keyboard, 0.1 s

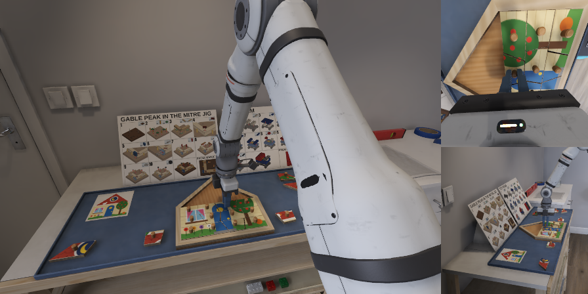R 17 505 549, 0 100 0, 25 0 -97, 11. Camera 548, 0 47 89, 100 1 0

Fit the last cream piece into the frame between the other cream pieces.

> x11
